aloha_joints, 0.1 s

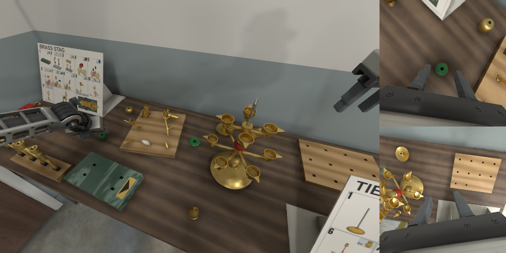R joints 120 64 -107 103 -80 89 29, 452 -319 312, 17 3 -98, 15 -99 0, 48. L joints 57 70 -81 91 -129 49 57, 506 449 54, 47 18 -86, 35 -93 0, 54. Torso joints 454. Base. Head 8 45. Camera 120 11 529, 70 10 -71, 14 -99 0
[0.995, 1.217, -1.410, 1.580, -2.252, 0.849, 1.003, 0.49, 2.094, 1.125, -1.863, 1.796, -1.398, 1.547, 0.499, 0.43, 0.454, 0.000, 0.000, 0.000, 0.139, 0.787]

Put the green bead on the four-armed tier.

[0.965, 1.163, -1.416, 1.493, -2.265, 0.800, 0.996, 0.49, 2.094, 1.125, -1.863, 1.797, -1.398, 1.547, 0.499, 0.43, 0.454, 0.000, 0.000, 0.000, 0.140, 0.787]
